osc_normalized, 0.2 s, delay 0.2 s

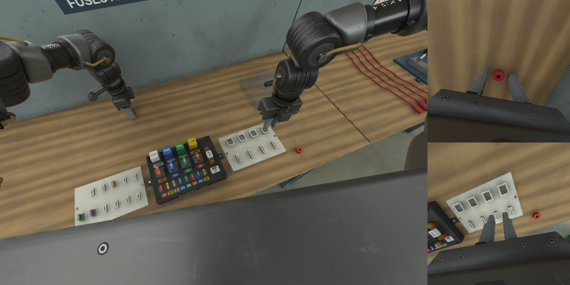R 415 -256 117, 0 0 -100, 7 -100 0, 18. L 639 265 22, 0 0 -100, 99 16 0, 46. Base. Camera 115 -10 602, 47 -8 -88, -16 -99 0

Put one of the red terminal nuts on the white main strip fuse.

[0.000, 0.000, 0.000, 0.000, 0.000, 0.000, 0.68, -0.005, 0.001, 0.000, 0.000, 0.000, 0.000, 1.00, 0.000, 0.000, 0.000]
